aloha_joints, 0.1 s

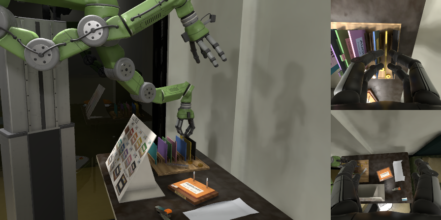R joints -55 57 48 17 151 107 -127, 465 405 563, 23 50 -83, 87 -48 -5, 126, tips 18 -74 147, 18 74 147, -18 74 147, -18 -74 147. L joints 87 28 10 56 142 116 -63, 113 717 137, 0 0 -100, 47 88 0, 8, tips 18 12 147, 18 -12 147, -18 -12 147, -18 12 147. Torso joints 815. Base. Camera 1063 -484 578, -66 72 -20, 73 68 2
[1.512, 0.484, 0.181, 0.986, 2.470, 2.022, -1.101, 0.07, 0.018, 0.012, 0.147, 0.018, -0.012, 0.147, -0.018, -0.012, 0.147, -0.018, 0.012, 0.147, -0.968, 0.990, 0.838, 0.292, 2.642, 1.867, -2.221, 1.00, 0.018, -0.074, 0.147, 0.018, 0.074, 0.147, -0.018, 0.074, 0.147, -0.018, -0.074, 0.147, 0.815, 0.000, 0.000, 0.000]

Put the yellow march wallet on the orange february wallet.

[1.509, 0.492, 0.163, 0.973, 2.488, 1.988, -1.080, 0.07, 0.018, 0.012, 0.147, 0.018, -0.012, 0.147, -0.018, -0.012, 0.147, -0.018, 0.012, 0.147, -0.968, 0.990, 0.837, 0.292, 2.642, 1.866, -2.221, 1.00, 0.018, -0.074, 0.147, 0.018, 0.074, 0.147, -0.018, 0.074, 0.147, -0.018, -0.074, 0.147, 0.815, 0.000, 0.000, 0.000]
